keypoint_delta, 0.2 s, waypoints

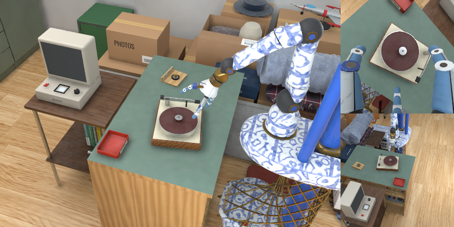R 147 1009 1147, -49 87 4, 9 0 100, 142, tips 0 -82 147, 71 41 147, -71 41 147. Base. Camera 2070, 2 68 73, 100 -3 0

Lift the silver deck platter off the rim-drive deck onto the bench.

R501499498499501500499501500t500500500i500500500m500500500 B516477524
